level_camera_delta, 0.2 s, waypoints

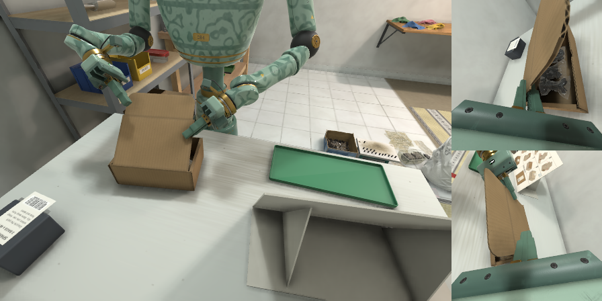R -274 275 515, 60 55 -58, -13 -64 -76, 0. L -103 354 466, -77 43 -47, 8 80 59, 5. Base. Camera 1297, 1 66 75, 100 -1 0

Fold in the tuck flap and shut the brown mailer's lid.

R550493498520506498500 L501501500501500500495 B500500500
